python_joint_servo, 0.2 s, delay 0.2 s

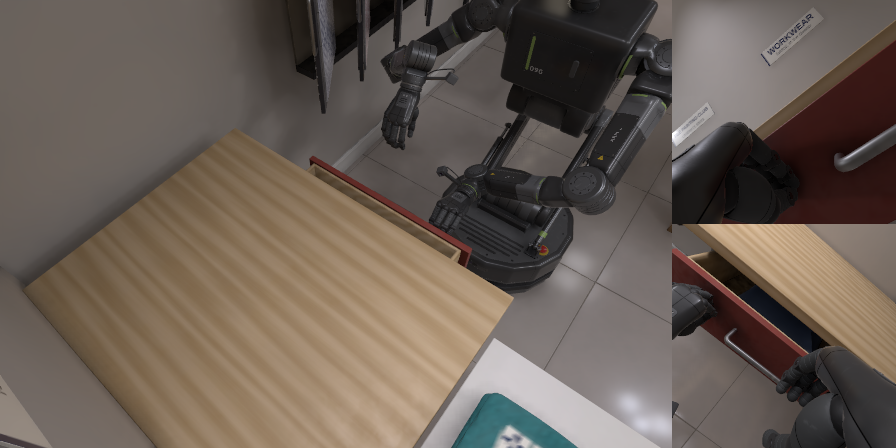R joints 25 45 -6 140 45 -98 36, 406 -244 195, 0 7 -100, 99 10 1, 39, tips 14 20 124, 21 74 125, 4 74 125, -12 75 122, -27 76 109. L joints 69 4 -116 84 -31 -95 117, 551 -51 69, 82 0 -57, -57 0 -82, 0, tips 14 -41 124, 21 -50 125, 4 -49 125, -13 -51 121, -28 -53 110. Torso joints 180. Base. Camera 1214 254 1110, -41 -41 -81, -64 76 -6
right.servo_j([0.439, 0.792, -0.108, 2.445, 0.782, -1.717, 0.632])
right.gripper.move(0.039)
right.move_thumb(0.014, 0.020, 0.124)
right.move_index(0.021, 0.074, 0.125)
right.move_middle(0.004, 0.074, 0.125)
right.move_ring(-0.012, 0.075, 0.122)
right.move_little(-0.027, 0.076, 0.109)
left.servo_j([1.204, 0.074, -2.017, 1.468, -0.541, -1.663, 2.045])
left.gripper.move(0.000)
left.move_thumb(0.014, -0.041, 0.124)
left.move_index(0.021, -0.050, 0.125)
left.move_middle(0.004, -0.049, 0.125)
left.move_ring(-0.013, -0.051, 0.121)
left.move_little(-0.028, -0.053, 0.110)
torso.move(0.180)
base.move(0.000, 0.000, 0.000)

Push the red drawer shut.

right.servo_j([0.439, 0.792, -0.109, 2.444, 0.782, -1.717, 0.631])
right.move_thumb(0.015, 0.021, 0.124)
right.move_middle(0.004, 0.073, 0.125)
right.move_ring(-0.012, 0.074, 0.122)
left.servo_j([1.188, 0.036, -1.987, 1.261, -0.598, -1.539, 2.110])
left.move_thumb(0.015, -0.044, 0.123)
left.move_index(0.021, -0.049, 0.124)
left.move_middle(0.004, -0.050, 0.125)
